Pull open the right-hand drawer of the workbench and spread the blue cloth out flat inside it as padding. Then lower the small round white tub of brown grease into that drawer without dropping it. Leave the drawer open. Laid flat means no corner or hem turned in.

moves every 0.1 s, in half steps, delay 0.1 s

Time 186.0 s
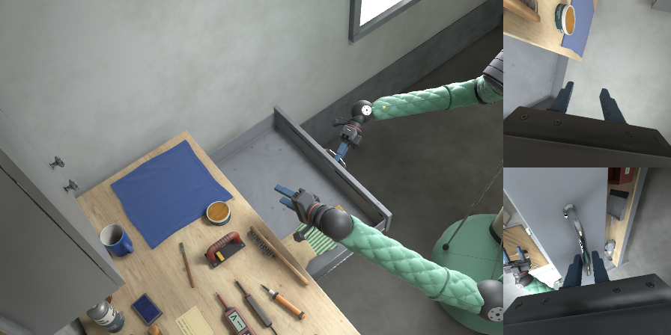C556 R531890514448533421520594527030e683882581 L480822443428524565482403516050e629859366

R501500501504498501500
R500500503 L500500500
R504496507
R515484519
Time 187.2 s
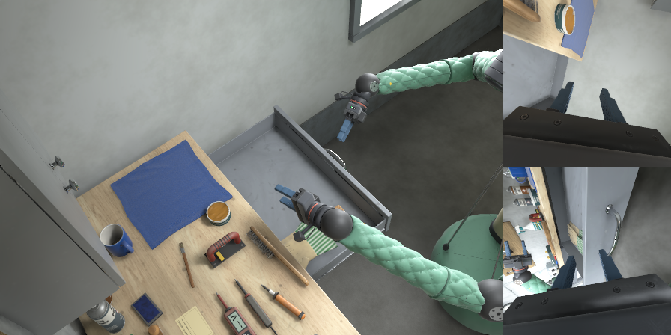C556 R533865521450551430521586547044e679868599 L480822443428524564482403516050e629859367

R433436460525500496500 L504496498
R422450457527500498500
R412462456527498498500
R406470454527498498500e325434520
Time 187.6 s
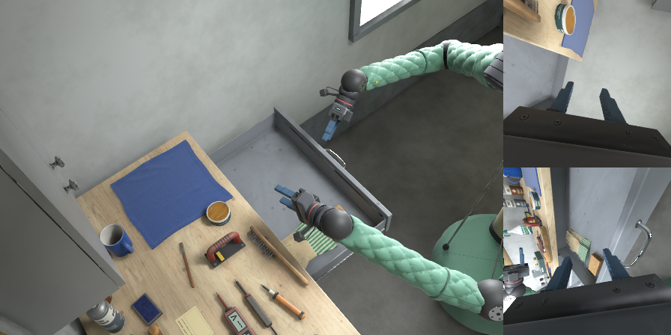C556 R516853511453566442523573564058e641857610 L480822443428524564482403516050e629859366

R404472454527500498500e325420515
R408474455527500498500e333410506
R408476455527498498500e337398499
R409482454525498496500e344386491
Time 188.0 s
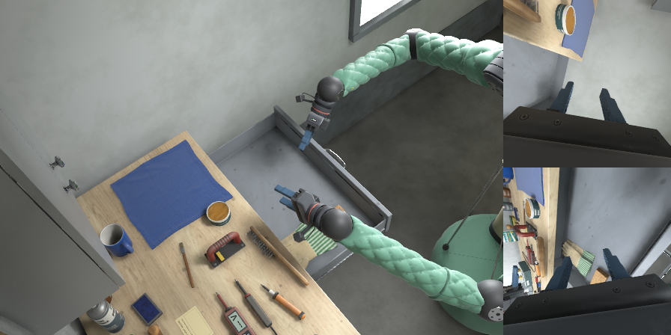C556 R498849503454576453523561576058e615844613 L480822443428524564482403516050e629859366

R411488452524500498500e349376483
R424494459521500498500e373380480
R448496474515500498500e409406481
R470496486508500500500e444436486
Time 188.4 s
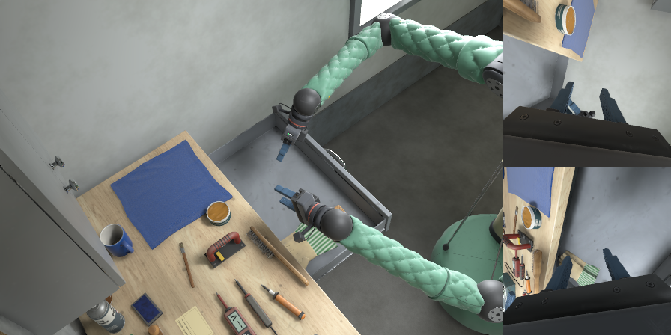C556 R479847494457584467525546585058e582816609 L480822442428524564482403516050e629859366

R481498488506500500500
R480496487506498500500e454442485 L504494501
R480496487506498500500e456438483
R478496488507500501500e458450480
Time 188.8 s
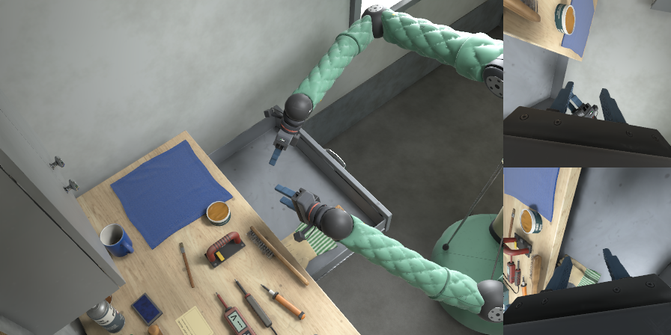C556 R474848491457585471524542587058e574804608 L480822443428524564482403516050e629859366

R478498491508500500500e462476476 L504496498
R474496490508500500500e466530463 L504496498
R468494484508500500500e467572450
R465498479510500498500e465596438
